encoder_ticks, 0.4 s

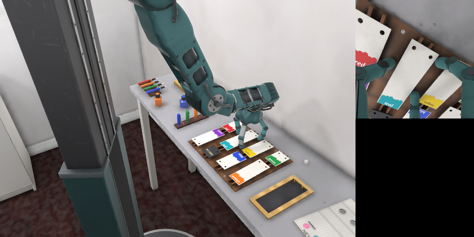R joints -34 17 61 41 -79 86, 366 275 18, 0 0 -100, 50 -87 0, 81, tips 0 -48 153, 43 25 153, -42 24 152. Torso joints 821. Base. Camera 151 -603 752, -5 81 -58, 100 2 -5
1664,2247,2743,2511,1151,3022,81,0,-48,153,43,25,153,-42,24,152,821,0,0,2048

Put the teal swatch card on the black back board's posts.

1664,2247,2743,2511,1151,3022,67,0,-41,153,37,21,153,-37,21,152,821,0,0,2048
